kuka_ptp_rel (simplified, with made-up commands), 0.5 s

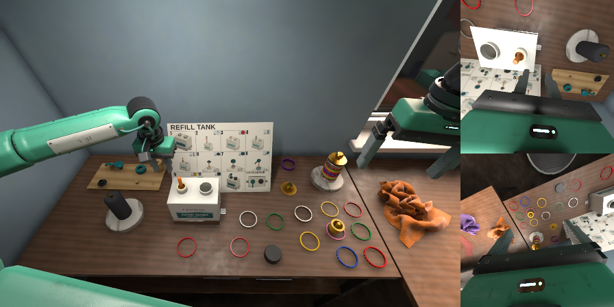R joints 106 57 -79 125 -69 104 -108, 429 -240 472, 0 0 -100, 1 100 0, 110. L joints 71 61 -76 114 -99 91 -121, 517 310 246, -1 0 -100, -11 99 0, 35. Torso joints 736. Base. Camera 135 15 749, 69 13 -71, 18 -98 0

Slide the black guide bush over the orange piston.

L: PTP_REL {A1 -5.23, A2 7.89, A3 0.04, A4 -8.81, A5 -1.17, A6 -7.20, A7 -7.01}
